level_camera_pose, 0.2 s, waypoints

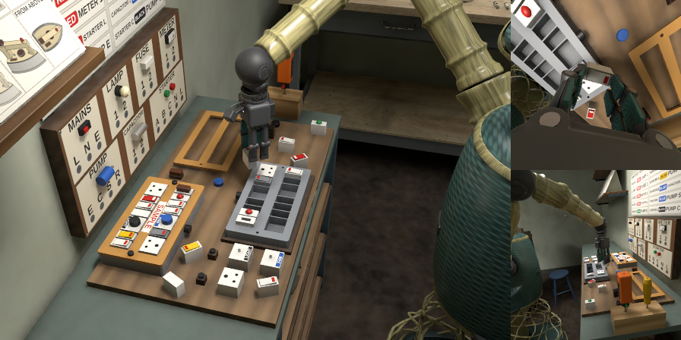R -8 826 1147, 0 100 0, -35 0 94, 43. Camera 965, 0 62 79, 100 1 0
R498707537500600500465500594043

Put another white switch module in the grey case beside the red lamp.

R498707527500600499438500579030
